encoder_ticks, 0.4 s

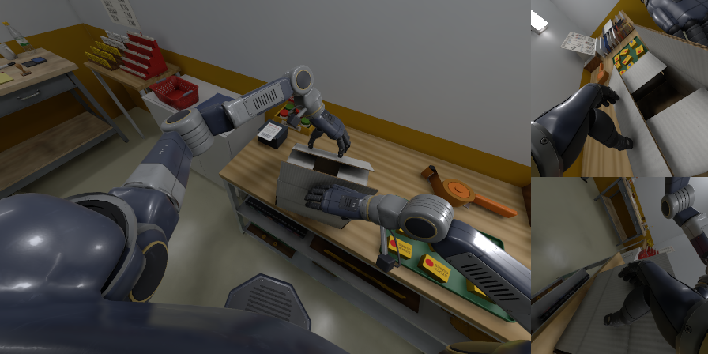R joints 69 67 -99 125 77 -47 -43, 376 -78 173, 38 13 -91, 0 99 14, 83, tips 15 -2 124, 21 95 125, 4 96 125, -12 97 122, -24 98 105. L joints 13 81 -73 57 106 -72 -60, 561 -45 228, 8 -9 -99, 13 99 -7, 83, tips 10 1 124, 19 -98 125, 4 -96 125, -12 -96 121, -27 -97 106. Torso joints 654. Base. Head 17 54. Camera 101 21 655, 56 17 -81, 30 -96 0
2833,2815,923,3473,2922,1515,1557,83,15,-2,124,21,95,125,4,96,125,-12,97,122,-24,98,105,2193,2975,1214,2696,3249,1228,1366,83,10,1,124,19,-98,125,4,-96,125,-12,-96,121,-27,-97,106,654,0,0,2048,2243,2664

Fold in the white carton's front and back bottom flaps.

2821,2838,965,3482,2944,1494,1585,83,15,-2,124,21,95,126,4,96,125,-12,97,122,-31,94,107,2167,2977,1219,2613,3277,1224,1318,83,19,3,124,22,-95,126,4,-95,125,-12,-96,121,-27,-97,107,653,0,0,2048,2244,2664
